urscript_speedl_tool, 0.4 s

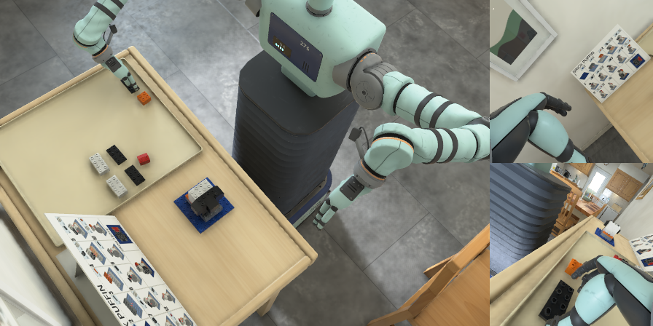R -274 1437 1007, 19 97 16, 64 0 -77, 47, tips 13 -2 104, 13 80 104, 5 37 63. L 260 1035 419, 0 100 0, 72 0 69, 81, tips 13 10 103, 18 -89 104, 3 -90 105. Base. Camera 2324, 6 89 45, 100 -7 0

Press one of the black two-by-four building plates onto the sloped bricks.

speedl(in_tool([-0.015, 0.000, 0.055, 0.00, 0.00, 0.00]), a=5) # right
rq_move(103) # right
set_thumb([0.000, 0.000, 0.000]) # right
set_index([0.000, 0.000, 0.000]) # right
set_middle([0.000, 0.000, 0.000]) # right
speedl(in_tool([-0.002, 0.001, 0.000, 0.00, 0.00, 0.00]), a=5) # left
rq_move(0) # left
set_thumb([0.000, 0.000, 0.000]) # left
set_index([0.000, 0.000, 0.000]) # left
set_middle([0.000, 0.000, 0.000]) # left
set_base([0.000, 0.000, 0.000])
